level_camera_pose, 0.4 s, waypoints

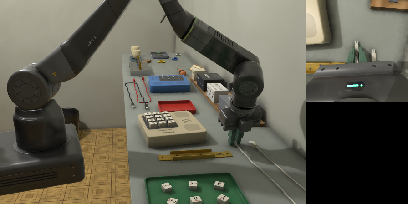R 250 426 866, 0 94 34, 97 -8 22, 11. Base. Camera 1242, 0 33 94, 100 0 0
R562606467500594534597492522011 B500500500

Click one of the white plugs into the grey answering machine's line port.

R561602466503594534599492515000
